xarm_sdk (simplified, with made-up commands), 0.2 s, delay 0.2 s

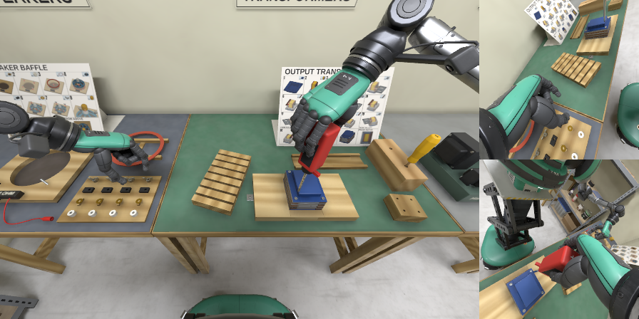R 390 -160 269, -1 1 -100, -51 86 1, 36, tips 14 21 124, 20 72 125, 3 73 125, -12 66 122, -28 67 109. L 402 264 165, -12 -12 -99, -71 70 1, 26, tips 15 -18 125, 15 -75 126, 6 -43 74, -10 -40 66, -22 -39 60. Base. Head 0 42. Camera 121 0 515, 68 0 -73, 0 -100 0
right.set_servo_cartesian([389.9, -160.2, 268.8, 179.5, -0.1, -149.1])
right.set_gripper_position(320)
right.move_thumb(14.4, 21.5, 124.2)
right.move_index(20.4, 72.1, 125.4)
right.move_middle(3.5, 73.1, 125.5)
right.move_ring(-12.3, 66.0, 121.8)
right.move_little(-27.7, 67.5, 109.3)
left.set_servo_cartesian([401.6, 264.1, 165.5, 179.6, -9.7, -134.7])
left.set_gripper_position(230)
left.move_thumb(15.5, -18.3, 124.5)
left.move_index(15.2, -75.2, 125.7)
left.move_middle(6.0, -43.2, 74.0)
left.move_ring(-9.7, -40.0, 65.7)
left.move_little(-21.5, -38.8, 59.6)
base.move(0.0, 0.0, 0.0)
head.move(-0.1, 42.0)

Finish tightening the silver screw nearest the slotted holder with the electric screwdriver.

right.set_servo_cartesian([430.9, -159.6, 276.1, 179.7, -0.3, -164.2])
right.set_gripper_position(186)
right.move_thumb(16.2, 53.4, 114.0)
right.move_index(19.5, 52.6, 120.4)
right.move_middle(4.0, 60.9, 121.4)
right.move_ring(-12.2, 66.0, 121.8)
right.move_little(-27.6, 67.3, 109.3)
left.set_servo_cartesian([401.5, 264.1, 165.5, 179.6, -9.7, -134.7])
left.set_gripper_position(229)
left.move_thumb(15.4, -18.5, 124.5)
left.move_index(15.1, -74.9, 125.7)
left.move_middle(5.8, -43.0, 73.9)
left.move_little(-21.4, -38.8, 59.6)
base.move(0.0, -0.2, 0.0)
